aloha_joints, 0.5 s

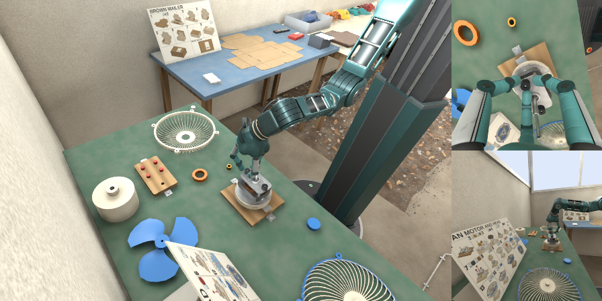R joints -23 20 80 -33 -78 -123, 518 125 893, 0 0 -100, -84 55 0, 25, tips 0 -21 153, 18 10 152, -18 10 153. Torso joints 786. Base. Camera 749 612 1479, -21 -69 -69, -97 25 5
[-0.407, 0.348, 1.403, -0.580, -1.360, -2.145, 0.17, 0.000, -0.021, 0.153, 0.018, 0.010, 0.152, -0.018, 0.010, 0.153, 0.786, 0.000, 0.000, 0.000]

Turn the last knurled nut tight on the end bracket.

[-0.408, 0.352, 1.393, -0.582, -1.356, -2.139, 0.15, 0.000, -0.018, 0.153, 0.016, 0.009, 0.152, -0.015, 0.008, 0.153, 0.786, 0.000, 0.000, 0.000]
